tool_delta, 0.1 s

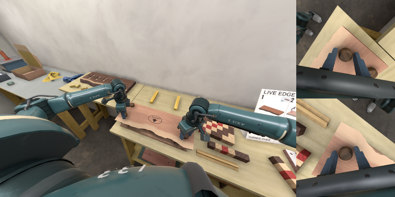R 195 482 259, 0 100 -1, -91 0 -41, 42. L -148 481 400, -1 100 0, -8 0 100, 41. Base. Camera 576, 0 66 75, 100 0 0

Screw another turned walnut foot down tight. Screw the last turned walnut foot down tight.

R500500500500500500485 L500500500500500500488 B500500500
